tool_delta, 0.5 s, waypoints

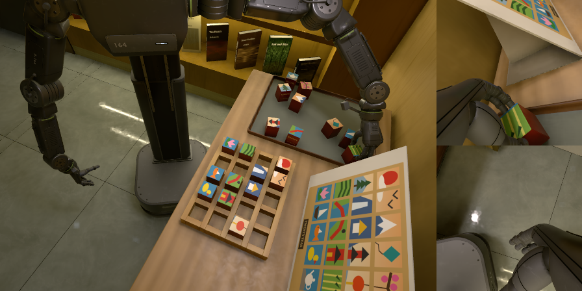R -521 1058 577, 62 61 49, -39 78 -48, 81, tips 13 -10 103, 18 89 104, 3 90 105, -11 90 102, -24 88 86. L 499 691 494, 0 100 1, -14 -1 99, 42, tips 12 -11 105, 20 -66 105, 5 -66 105, -8 -34 55, -18 -33 50. Base. Camera 1608, 4 81 59, 100 -4 0

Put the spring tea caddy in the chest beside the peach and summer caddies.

R500500500t500500500i500500500r500500500 L510497458501501505482t501481497i499509499m500508498r500500497l500500498 B500500500
